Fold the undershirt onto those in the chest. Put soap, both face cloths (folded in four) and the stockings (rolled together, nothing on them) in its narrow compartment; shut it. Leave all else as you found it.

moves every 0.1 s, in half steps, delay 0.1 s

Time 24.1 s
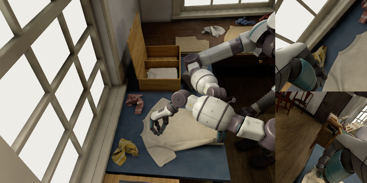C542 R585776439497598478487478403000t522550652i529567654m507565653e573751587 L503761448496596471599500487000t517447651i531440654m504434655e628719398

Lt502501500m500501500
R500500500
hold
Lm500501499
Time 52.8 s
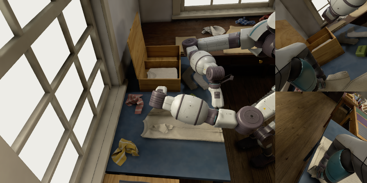C542 R593775488501599512487512402000t520549653i527561654m506560654e574738619 L512757502501596528494528404000t518455653i527440654m506438654e609726426

L498500482502498500500
R500500498 L499498496
R500500500
hold
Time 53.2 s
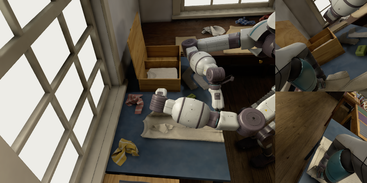C542 R593775487502599514487514402000t520549653i527561654m506560654e573737615 L512757498501596529496529404000t518455653i527440654m506438654e610727424

hold
hold
hold
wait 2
R499500496 L500500490502498500500
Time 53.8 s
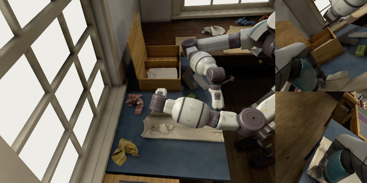C542 R593775487502599514487514402000t520549653i527561654m506560654e573737615 L512757498501596529496529404000t518455653i527440654m506438654e610727424

R498502490502500500500 L497502476504496501500
R498504484504500499500 L495504460508494500500
R498504480506500499500 L495508450510492500500
R497506478508500500500 L496512446512490499500e522516471
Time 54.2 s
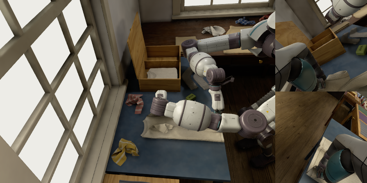C542 R592775485502599516487516402000t520549653i527561654m506560654e572737613 L511757493500595533498533405000t518455653i527440654m506438654e611728422

R497506478508500500500 L495512448513490501500
R500506480508500500500e490488465 L495514448513490501500
R498508480508500498500 L495518450512490499500
R498510482508500498500 L497522449512490499500
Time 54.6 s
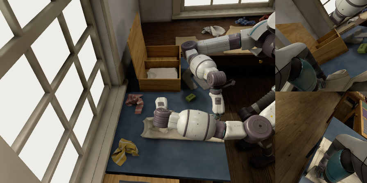C542 R592776480503598522487522403000t520549653i527561654m506560654e570735604 L509760482498591541506541409000t518455653i527440654m506438654e616733416

R498510482506500499500 L495522450513490501500
R498510482506500501500 L495528452513490501500
R498512482508500500500 L496530456513490501500
R498514484508500500500 L497536458511490502500
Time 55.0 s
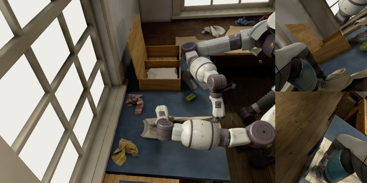C542 R591778477503597526487526404000t520549653i527561654m506560654e569735600 L508764474494587548511548413000t518455653i527440654m506438654e619737413

R498516484506500499500 L497536460511490502500e519524485
R499516486506500499500 L498540466509492502500e516522490
R497518488506500499500 L497542468507492503500e515524493
R498516490506500501500 L499540476507494503500e510524498
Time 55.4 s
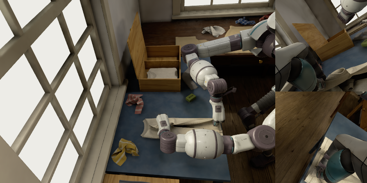C542 R591781474504595531487531406000t520549653i527561654m506560654e569736594 L508771466490584554515555418000t518455653i527440654m506438654e623743411

R499514494 L498534480504494501500
R501510496502500500500 L499524488
R500508498502500500500 L500520492
hold
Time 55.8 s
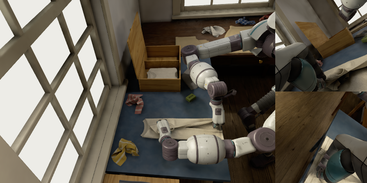C542 R591784473505594533487534407000t520549653i527561654m506560654e568736591 L507778463488582556518557420000t518455653i527440654m506438654e625747410

hold
L500500500
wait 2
L500500500502500500500
L500500502
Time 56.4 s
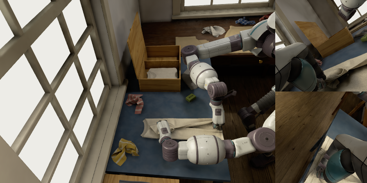C542 R591784473504594534487534407000t519549653i527561654m506560654e568736590 L507779462488582555518557420000t518455653i527440654m506438654e625747411

L499500506
L500498510500502500500
R500502502 L502498516500504500500
L502498520500504500500
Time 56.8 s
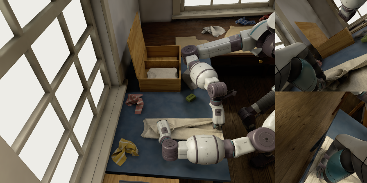C542 R591784473504594534487534407000t519549653i527561654m506560654e568736590 L507779464489582556517557420000t518455653i527440654m506439654e625747411

L501500524500504500500
R500500502 L501502524
L503506524
R500500502 L502510518
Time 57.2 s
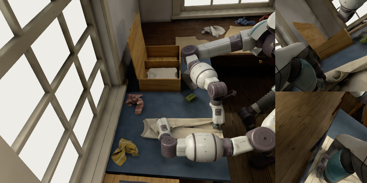C542 R591784474504594534487534407000t519549653i527561654m506560654e568736591 L508779469490582556515557419000t518455653i527440654m506439654e624748413

L501512514
L500512510
L501510506
R500502502 L500506502
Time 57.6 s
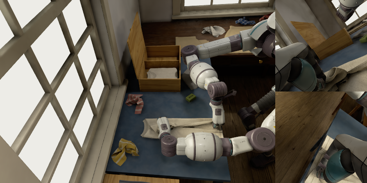C542 R591784474504594534487534407000t519549653i527561654m506560654e569736591 L508781471490582556515557419000t518455653i527440654m506439654e624750413

hold
L500502502
hold
hold
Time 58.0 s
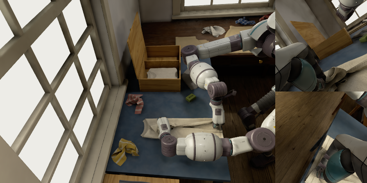C542 R591784474504594534487534407000t519549653i527561654m506560654e569737591 L508782471490582556515557419000t518455653i527440654m506439654e624750413

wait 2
L499492496
L499482494498502500500
L499468494498504500500e493474495
L500460498496506499500
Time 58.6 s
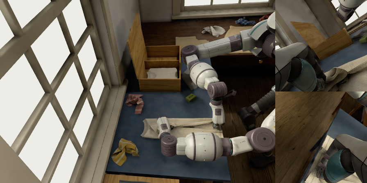C542 R591785474504594534487534407000t519549653i527561654m506560654e569737591 L508778471490582556514557419000t518455653i527440654m506439654e623748413

L500454502493506497500
L500450510489508498500
L501454524487510499500
L502458536487510499500
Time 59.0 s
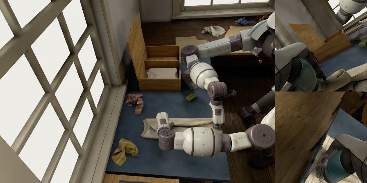C542 R591785474504594534487534407000t519549653i527561654m506560654e569737591 L508770471493585552511552415000t518455653i527440654m506439654e621743413

L502468545487510499500
L503474549487510499500e481468515
L504484554487510499500
L506490556485510499500
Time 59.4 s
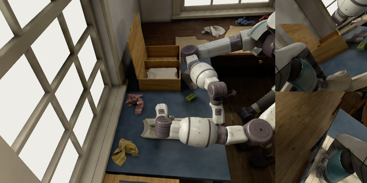C542 R591785474504594534487534407000t519549653i527561654m506560654e569737591 L509764480497590544505544411000t518455653i527440654m506438654e617737416

L506496556485510499500
L504496554485512499500
L506500556487510499500
L506500554490508500500e484482520
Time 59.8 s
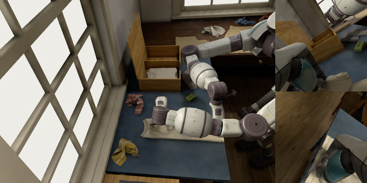C542 R591785474504594534487534407000t519549653i527561654m506560654e569737591 L511764492501594534498534406000t518455653i527440654m506438654e612732422

L504504546492504500500
L503508534494502501500
R500500500 L504514526496500501500
L502514516
